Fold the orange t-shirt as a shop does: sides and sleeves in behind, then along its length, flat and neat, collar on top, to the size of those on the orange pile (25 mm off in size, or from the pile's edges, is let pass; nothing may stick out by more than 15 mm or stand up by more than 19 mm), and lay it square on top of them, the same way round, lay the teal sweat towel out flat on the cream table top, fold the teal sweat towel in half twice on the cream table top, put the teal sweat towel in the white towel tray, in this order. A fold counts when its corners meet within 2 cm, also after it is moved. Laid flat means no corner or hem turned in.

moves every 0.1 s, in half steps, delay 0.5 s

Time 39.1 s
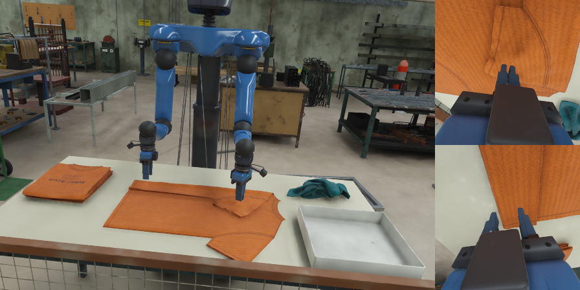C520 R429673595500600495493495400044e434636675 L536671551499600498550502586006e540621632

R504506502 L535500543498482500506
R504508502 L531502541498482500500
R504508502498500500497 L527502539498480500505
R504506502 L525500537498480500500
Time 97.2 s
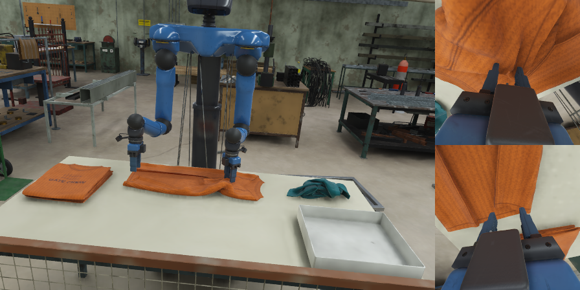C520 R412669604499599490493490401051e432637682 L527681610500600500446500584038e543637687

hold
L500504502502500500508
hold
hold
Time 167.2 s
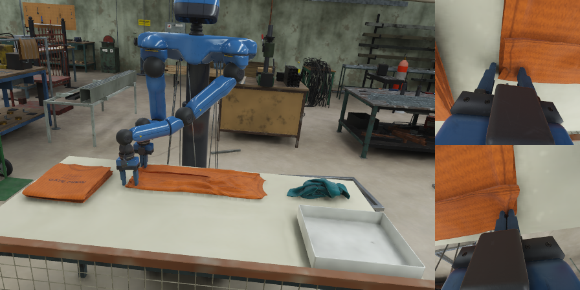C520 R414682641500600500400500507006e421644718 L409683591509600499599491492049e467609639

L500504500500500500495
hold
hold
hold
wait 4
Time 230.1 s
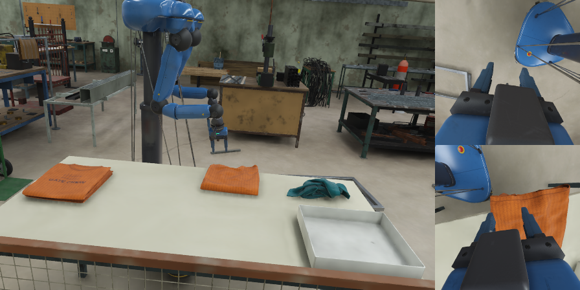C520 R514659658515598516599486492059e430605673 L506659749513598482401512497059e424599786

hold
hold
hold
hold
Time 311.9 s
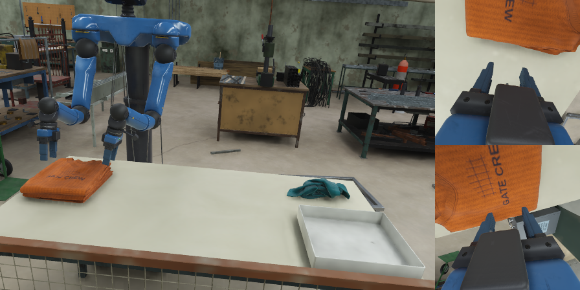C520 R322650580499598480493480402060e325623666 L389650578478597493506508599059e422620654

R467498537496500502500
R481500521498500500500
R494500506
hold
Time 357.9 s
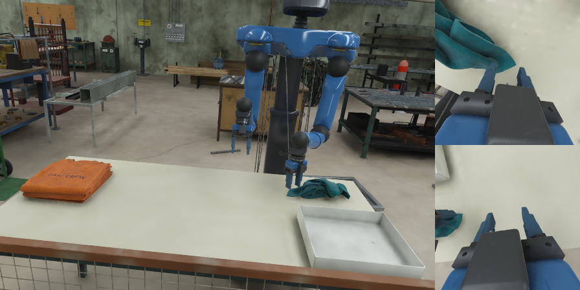C520 R536638597497588453400500507060e555631689 L599673588500600500414500449047e644626653

hold
hold
L502500502
hold
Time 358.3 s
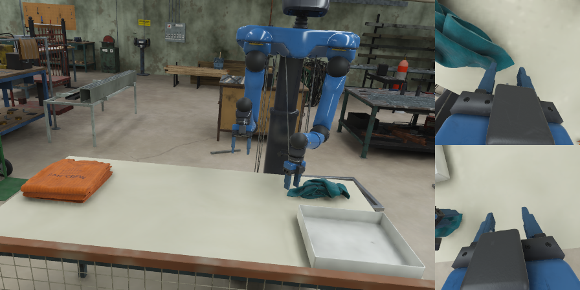C520 R536638597497588453400500507060e555631689 L599673588500600500414500449047e644626653

hold
L500498500
hold
L500500500
L502508500
L502518502
L502524502
L502528502
L502530500
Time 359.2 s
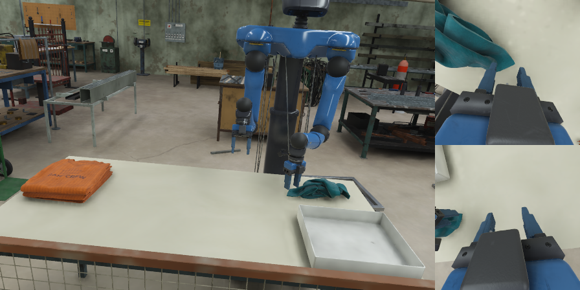C520 R536638597497588453400500507060e555631689 L599673588500600500414500449047e644626654

L500528500
L500524500
L500520502
L500512500
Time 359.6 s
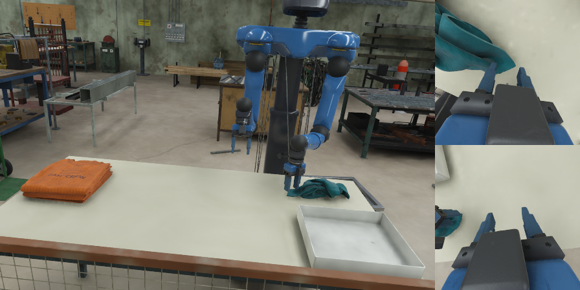C520 R536638597497588453400500507060e555631689 L599677589500600500414500449047e644626654

hold
hold
hold
hold
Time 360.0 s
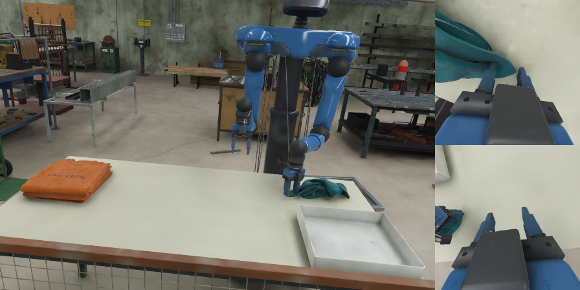C520 R536638597497588453400500507060e555631689 L600683589500600500414500449047e645626655

hold
hold
hold
L500506500500500502495
hold
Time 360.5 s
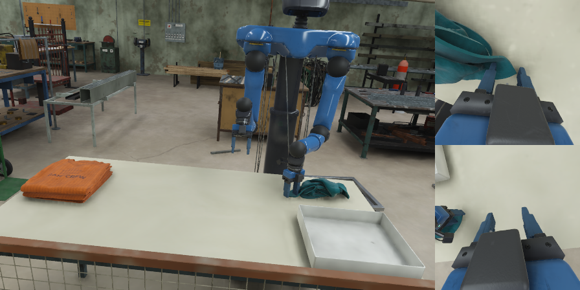C520 R536638598497588453400500507060e555631689 L600684589500600500414501449047e644626654

hold
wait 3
L500504502498500500495
L502504502
L504506502500500502495
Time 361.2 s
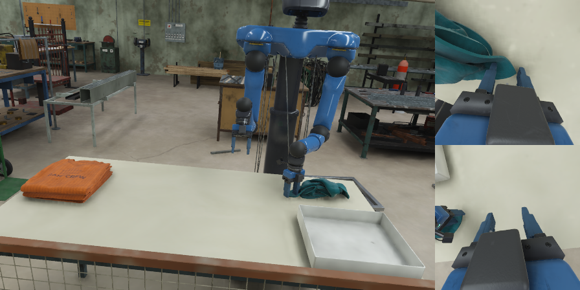C520 R536638598497588453400500507060e555631689 L600684589500600501414500449043e645626654

L506506504
L506506504500500500495
L508506506
L506506504500500500495
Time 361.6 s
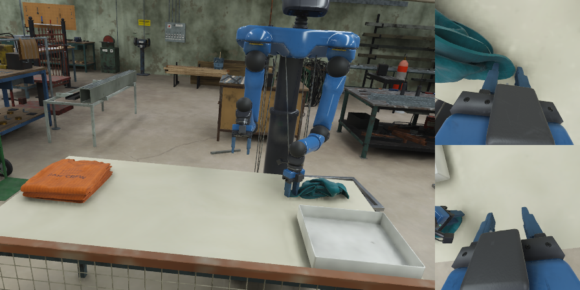C520 R536638598497588453400500507060e555631689 L600684589500600500414500449038e645626655

L508506504
L506506504500500500495
L508506506
L506506506500500500495
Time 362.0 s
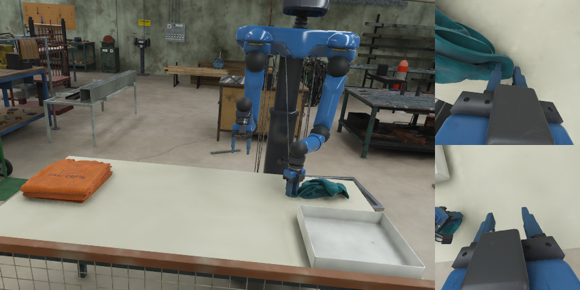C520 R536638598497588453400500507060e555631689 L601684589500600500414500449028e645627655

L508506506
L506506504502500500493
L508506504502500500493
L506506504
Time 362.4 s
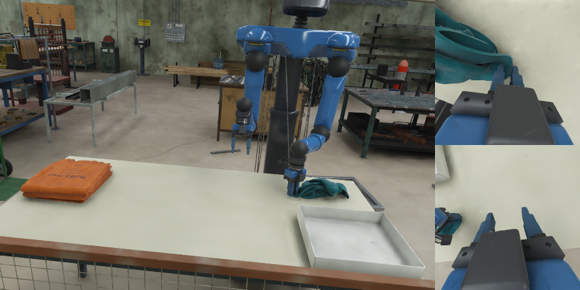C520 R536638598497588453400500507060e555631689 L602684590500600500414500449018e646627656

L508506506
L508506506
L508506506
hold
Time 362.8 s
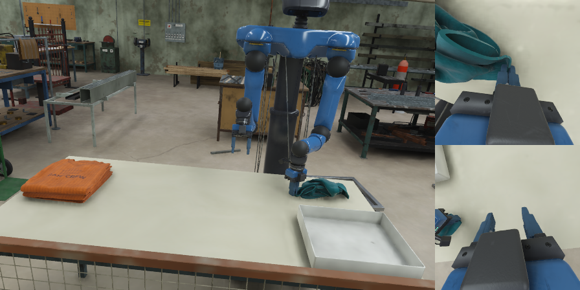C520 R536638598497588453400500507060e555631689 L603684591500600500414500449006e647627657

hold
hold
hold
L502486502496502500500
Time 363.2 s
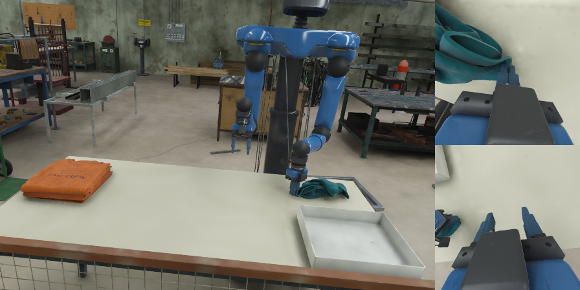C520 R536638598497588453400500507060e555631689 L604684591500600500414500449006e648628658

L502468500490506502500
L502456498486508504500
L502452500484508504500
L500448498484508504500
L500448498484510504500
L498448496484512502500
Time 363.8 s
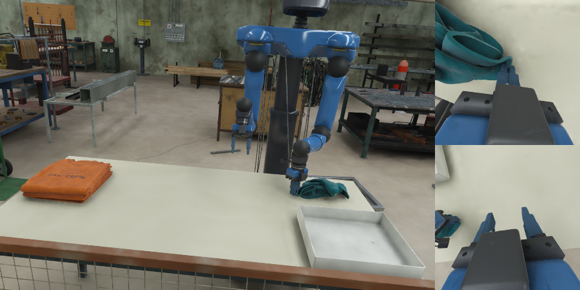C520 R536638597497588453400500507060e555631689 L604681591499600498413498450005e649628660

L500450496484512502500
L500452496484516500500
L500452496486518496500
L500450496486520494500
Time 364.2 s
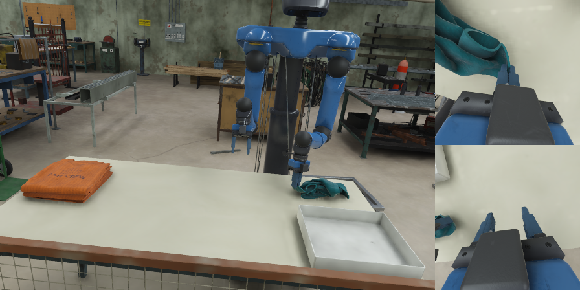C520 R536638598497588453400500507060e555631689 L604671591495599486411490456005e651630664

L498450494484522492500
L498452492484522492500
L498454492484522494500
L498452492484524494500
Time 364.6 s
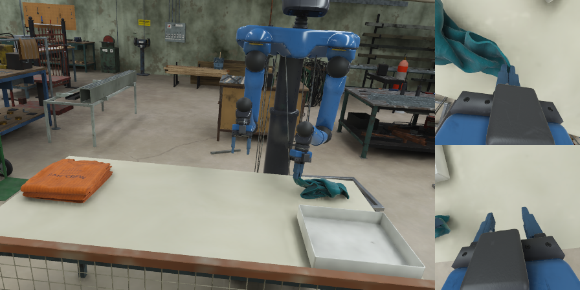C520 R536638597497588453400500507060e555631689 L604660590492596475406484468005e652630666

L496452492482524493500
L496452492482524493500
L496452492482526493500
L496450490482526493500
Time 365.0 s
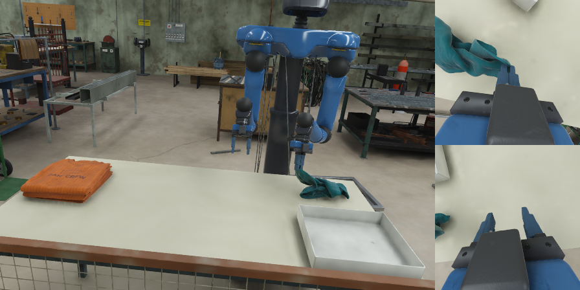C520 R536638597497588453400500507060e555631689 L604649589492593465402486486005e652630666

L494450490482526493500
L494450490480526493500
L494448490480526493500
L494446490480526493500
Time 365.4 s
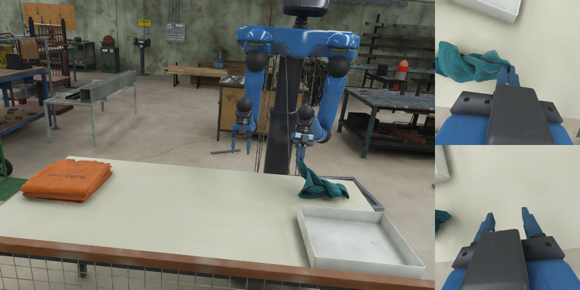C520 R536638597497588453400500507060e555631689 L603639587490589455401490503005e651630666

L494444490480526491500
L496442490480524485500
L496442488479522481500
L494444488479520481500
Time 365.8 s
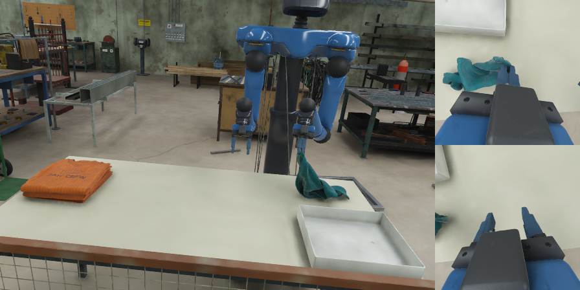C520 R536638597497588453400500507060e555631689 L602627585484582444404499527005e650630665

L494444488479518481500
L494444488479518479500
L492444488479520479500
L492444488479520479500
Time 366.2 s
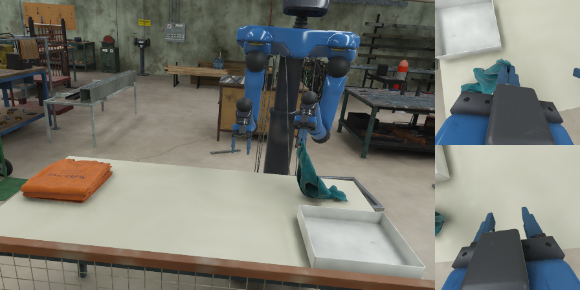C520 R536638597497588453400500507060e555631689 L601616583480575437410511542005e648629663

L492442488479518481500
L492444488479518481500
L492444488479518481500
L490442488479518481500
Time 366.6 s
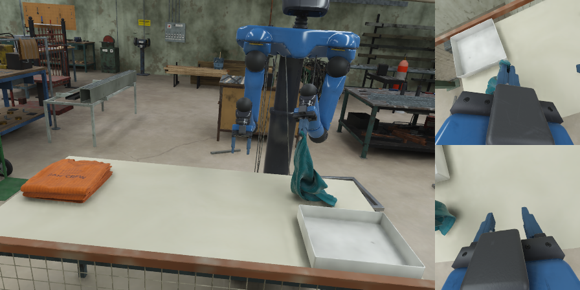C520 R536638597497588453400500507060e555631689 L599602580481567428422534552005e642627658

L490442486479518481500
L490444488481518481500
L492442488481516483500
L492442488481512483500
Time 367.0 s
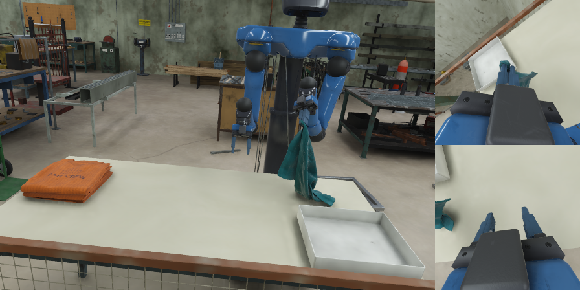C520 R536638597497588453400500507060e555631689 L597590577480558421437554556005e637624653

L492442488481510481500
L492444488481508479500
L494444488483508478500
L492444488483508480500
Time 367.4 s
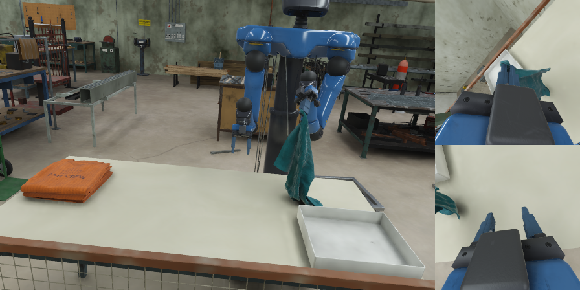C520 R536638597497588453400500507060e555631689 L595579575477550417452568555005e633621649

L492444488483506482500
L492446488483506482500
L494448488486506484500
L494450490488506484500
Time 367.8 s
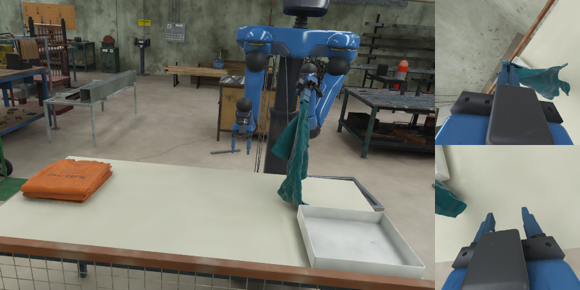C520 R536638597497588453400500507060e555631689 L593565572477541412469583547005e625615642

L494454490488506484500
L492456490488506486500
L494458492488506486500
L494460492488506488500
